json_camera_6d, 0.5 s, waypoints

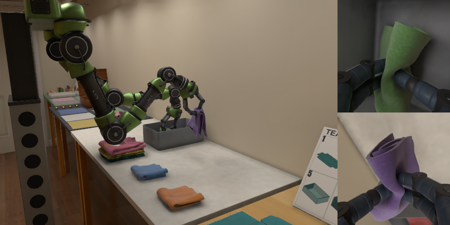R 133 -5 1351, 35 86 37, -92 39 -3, 3, tips 0 -9 141, 12 11 144, -12 12 145. L -17 103 1677, -46 89 1, 76 38 53, 4, tips 0 8 141, 12 -12 145, -12 -14 146. Base. Camera 538, -3 -98 -21
{"right": {"position": [0.133, -0.005, 1.351], "rotation": [0.169, 0.330, -0.929, -0.920, 0.390, -0.029], "gripper": 0.003, "thumb": [0.000, -0.009, 0.141], "index": [0.012, 0.011, 0.144], "middle": [-0.012, 0.012, 0.145]}, "left": {"position": [-0.017, 0.103, 1.677], "rotation": [-0.469, -0.248, 0.848, 0.757, 0.382, 0.530], "gripper": 0.004, "thumb": [0.000, 0.008, 0.141], "index": [0.012, -0.012, 0.145], "middle": [-0.012, -0.014, 0.146]}, "base": [0.000, 0.000, 0.000]}

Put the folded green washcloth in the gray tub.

{"right": {"position": [0.133, -0.005, 1.351], "rotation": [0.171, 0.329, -0.929, -0.920, 0.392, -0.031], "gripper": 0.000, "thumb": [0.000, 0.012, 0.129], "index": [0.012, -0.009, 0.135], "middle": [-0.012, -0.009, 0.135]}, "left": {"position": [0.009, 0.115, 1.694], "rotation": [-0.474, -0.247, 0.845, 0.784, 0.317, 0.533], "gripper": 0.000, "thumb": [0.000, -0.013, 0.128], "index": [0.012, 0.010, 0.134], "middle": [-0.012, 0.009, 0.135]}, "base": [0.000, 0.000, 0.000]}
